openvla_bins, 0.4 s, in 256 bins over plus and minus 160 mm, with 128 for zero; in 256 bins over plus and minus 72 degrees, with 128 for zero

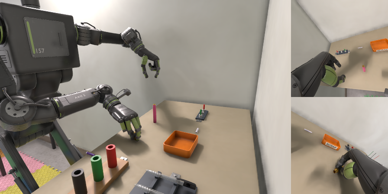R -35 148 628, 34 94 6, 60 -17 -78, 0, tips -2 46 119, 20 49 122, 6 61 128, -10 43 56, -22 42 51. L 28 -106 807, 3 99 11, -100 2 10, 17, tips 15 -25 124, 15 -69 125, 6 -44 74, -10 -40 66, -22 -39 60. Base. Camera 1087, -4 -96 -27

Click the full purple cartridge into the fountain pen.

128 132 129 128 128 128 0 128 128 128 128 128 128 128 128 128 128 128 128 128 128 128 128 128 128 128 128 128 43 128 128 128 128 128 128 128 128 128 128 128 128 128 128 128 128 128 128
